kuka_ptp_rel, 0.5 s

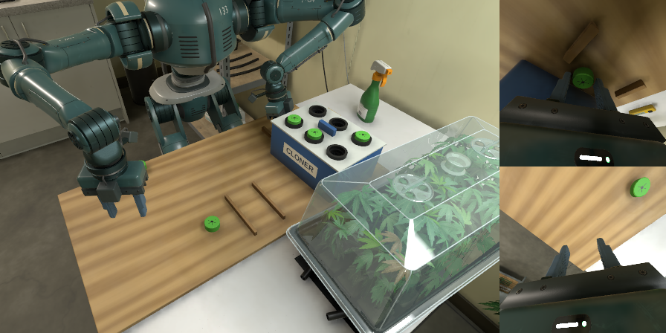R joints 108 56 -111 78 -79 86 -132, 520 -395 164, 0 0 -100, 49 87 0, 52. L joints 105 35 -129 135 -116 72 -44, 331 168 39, 23 16 -96, -52 85 2, 44. Torso joints 302. Base. Camera 1003 -400 681, -61 39 -68, 53 85 1

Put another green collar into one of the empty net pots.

L: PTP_REL {A1 1.88, A2 0.76, A3 1.25, A4 0.78, A5 2.77, A6 0.63, A7 -1.08}
L: GRIP(36.8)
